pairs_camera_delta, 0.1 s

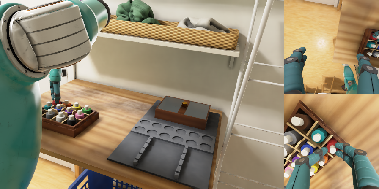R -374 17 1012, -9 91 41, -41 -41 82, 19, tips 0 -19 145, 12 17 147, -12 17 147. L -602 -142 975, -8 92 38, 96 18 -22, 126, tips 0 75 145, 12 -74 147, -12 -74 147. Base. Camera 498, 8 -92 -38

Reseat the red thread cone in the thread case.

R: position x=+0 y=+2 z=+0 rotation rx=-0.1 ry=+0.0 rz=+0.0 grip=-2 thumb thumb_x=+0 thumb_y=+2 thumb_z=+0 index index_x=+0 index_y=-1 index_z=+0 middle middle_x=+0 middle_y=-2 middle_z=+0 | L: position x=+0 y=+0 z=+0
